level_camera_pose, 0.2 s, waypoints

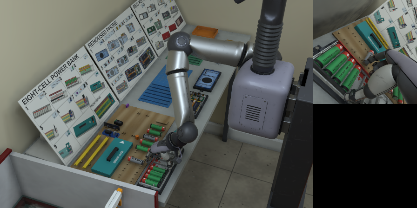R -7 1022 978, -1 100 1, -92 -1 39, 48, tips 13 -2 105, 13 81 105, 5 37 62, -8 34 55. Base. Camera 1065, -1 61 79, 100 1 0
R498755494499600501408499539048t500500500i500500500m500500500r500500500 B500500500

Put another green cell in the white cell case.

R494753503499600501408499539049t500499500i500499500
